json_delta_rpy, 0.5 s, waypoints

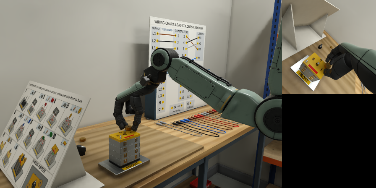R 462 262 141, 0 -1 -100, 83 56 -1, 26, tips 19 34 149, 31 79 150, 9 79 149, -13 49 79. Base. Camera -262 517 399, 91 -37 -19, -38 -93 2

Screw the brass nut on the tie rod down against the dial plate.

{"arm": {"position": {"x": 0.8, "y": -0.8, "z": 0.3}, "rotation": {"roll": 0.4, "pitch": 0.2, "yaw": 39.2}, "thumb": {"thumb_x": 0.5, "thumb_y": 0.1, "thumb_z": -0.1}, "index": {"index_x": 0.0, "index_y": 0.1, "index_z": 0.0}, "middle": {"middle_x": 0.1, "middle_y": 0.1, "middle_z": 0.0}, "ring": {"ring_x": 0.0, "ring_y": 0.0, "ring_z": 0.6}}, "base": {"forward": -0.2, "left": 0.0, "turn_left": 0.0}}
